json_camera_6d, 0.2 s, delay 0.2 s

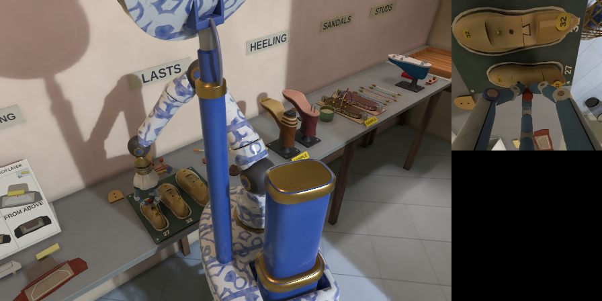R -285 191 1158, 1 82 57, -1 57 -82, 11, tips 0 -12 146, 11 7 146, -13 8 146. Base. Camera 922, -5 -80 -59
{"arm": {"position": [-0.285, 0.191, 1.158], "rotation": [1.000, -0.005, -0.015, -0.009, 0.573, -0.820], "gripper": 0.011, "thumb": [0.000, -0.012, 0.146], "index": [0.011, 0.007, 0.146], "middle": [-0.013, 0.008, 0.146]}, "base": [0.000, 0.000, 0.000]}

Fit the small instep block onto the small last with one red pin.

{"arm": {"position": [-0.284, 0.195, 1.160], "rotation": [1.000, -0.008, -0.016, -0.009, 0.572, -0.820], "gripper": 0.022, "thumb": [0.000, -0.020, 0.144], "index": [0.017, 0.011, 0.145], "middle": [-0.019, 0.012, 0.145]}, "base": [0.000, 0.000, 0.000]}
